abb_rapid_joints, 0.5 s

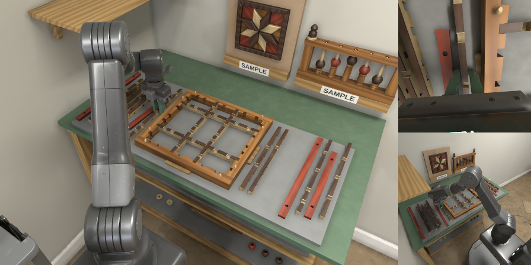R joints -34 48 71 0 61 34, 576 273 853, 0 0 -100, 0 -100 0, 19. Torso joints 395. Base. Camera -165 -384 1661, 61 39 -69, 53 -85 -1
MoveAbsJ [-34.2,48.5,70.9,0.0,60.5,34.1], vmax, fine, tool0;
g_MoveTo 18.9;
Set_torso [394.5];
Set_base [0.0,0.0,0.0];

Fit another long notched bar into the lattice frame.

MoveAbsJ [-34.2,47.7,70.6,0.0,61.6,34.1], vmax, fine, tool0;
g_MoveTo 0.0;
Set_base [-0.2,0.0,0.0];
